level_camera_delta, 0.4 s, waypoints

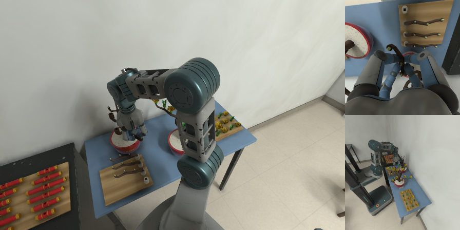R -167 581 476, 1 100 4, -92 -1 39, 16, tips 0 -18 156, 17 0 156, 0 18 156, -18 0 156. Base. Head -45 44. Camera 789, 0 69 72, 100 0 0

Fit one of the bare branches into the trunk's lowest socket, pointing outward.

R506481558505432494485t500512494i481500489m500480488r520500488 B500500500
